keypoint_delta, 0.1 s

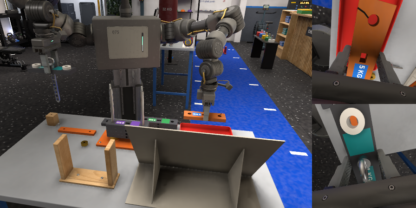R -413 264 857, 0 100 0, -16 0 -99, 50. L 223 468 854, 0 100 0, -15 0 -99, 50. Base. Camera 591, 1 44 90, 100 -1 0

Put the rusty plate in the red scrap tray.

R499496502499500490502500509 L514535501502501509498501489 B500500500
